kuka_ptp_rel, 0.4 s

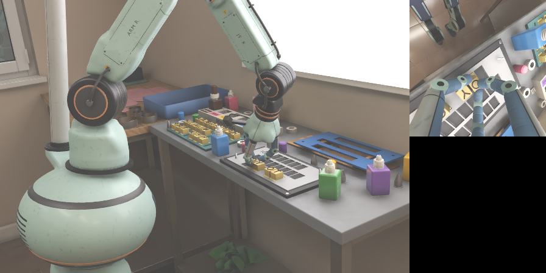R joints 34 25 120 36 50 -92, 328 -124 37, 1 45 -89, 88 42 22, 17, tips 0 -20 146, 7 4 141, -18 11 147. Torso joints 259. Base. Camera -303 -1029 471, 45 84 -31, 86 -50 -9

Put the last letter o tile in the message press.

GRIP(34.8)
SET_thumb({thumb_x 0.0, thumb_y -9.8, thumb_z 0.4})
SET_index({index_x 12.0, index_y 6.7, index_z 3.8})
SET_middle({middle_x -7.7, middle_y 3.7, middle_z 0.2})
